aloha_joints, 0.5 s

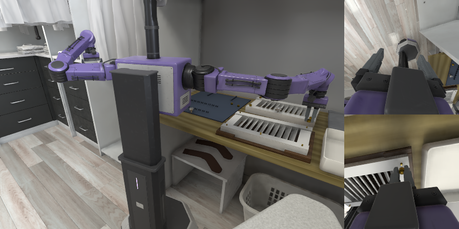R joints 106 96 73 67 -57 -107 15, 350 -723 103, 0 0 -100, -17 -99 0, 16. L joints 89 141 121 125 -6 -153 103, 147 535 290, 0 0 -100, 77 -64 0, 94. Torso joints 807. Base. Camera -744 -513 528, 81 43 -40, 46 -89 -2
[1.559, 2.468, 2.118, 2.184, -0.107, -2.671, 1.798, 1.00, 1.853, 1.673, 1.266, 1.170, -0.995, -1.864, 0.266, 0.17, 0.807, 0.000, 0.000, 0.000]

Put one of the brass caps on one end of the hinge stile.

[1.560, 2.468, 2.117, 2.184, -0.107, -2.671, 1.798, 1.00, 1.822, 1.665, 1.206, 1.164, -1.007, -1.753, 0.209, 0.00, 0.807, 0.000, 0.000, 0.000]
